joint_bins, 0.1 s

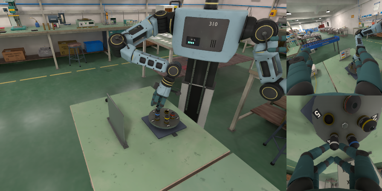R joints 68 35 -109 129 -129 98 -104, 294 -145 101, 15 -31 -94, 91 42 0, 18, tips 18 -17 131, 19 18 131, -19 6 127, -19 -7 127. L joints -1 22 61 135 -57 99 -128, 310 291 476, 49 -87 -7, -87 -48 -16, 112, tips 19 66 131, 19 -66 131, -19 -66 131, -19 66 131. Torso joints 794. Base. Camera 975 134 596, -76 -40 -51, -47 88 2

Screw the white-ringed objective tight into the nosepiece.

121 129 140 121 141 131 162 7 128 128 128 128 127 127 128 128 128 128 128 128 128 128 128 128 128 128 128 255 128 128 128 128 128 128 128 128 128 128 128 128 128 128 128 128
